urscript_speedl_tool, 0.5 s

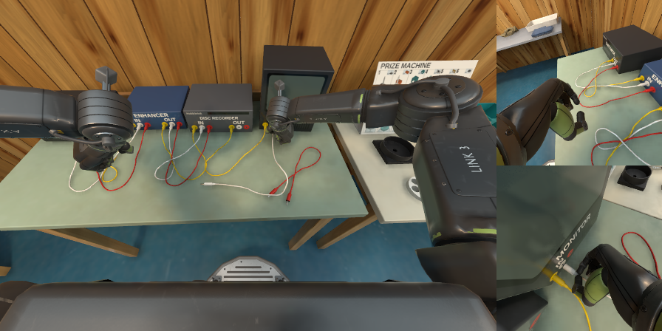R 98 488 511, -43 80 41, 90 39 17, 0, tips 17 35 106, 19 51 108, 7 43 68, -10 40 61, -21 40 55. L -338 347 289, -7 92 39, 98 0 19, 7, tips 17 -31 106, 18 -63 108, 6 -44 74, -10 -40 66, -22 -39 60. Base. Head 0 54. Camera 1326, 0 81 59, 100 0 0

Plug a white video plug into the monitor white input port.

speedl(in_tool([0.000, 0.000, 0.000, 0.00, 0.00, 0.00]), a=5) # right
rq_move(255) # right
set_thumb([0.002, 0.007, -0.003]) # right
set_index([0.002, -0.006, -0.004]) # right
set_middle([0.000, 0.000, -0.005]) # right
set_ring([0.000, 0.002, -0.006]) # right
set_little([-0.001, 0.002, -0.005]) # right
speedl(in_tool([0.003, 0.000, -0.007, 0.00, 0.00, 0.00]), a=5) # left
rq_move(240) # left
set_thumb([0.000, -0.004, 0.000]) # left
set_index([0.001, 0.007, 0.002]) # left
set_middle([0.000, 0.000, 0.000]) # left
set_ring([0.000, 0.000, 0.000]) # left
set_little([0.000, 0.000, 0.000]) # left
set_base([0.000, 0.000, 0.000])
set_head([0.00, 0.00])
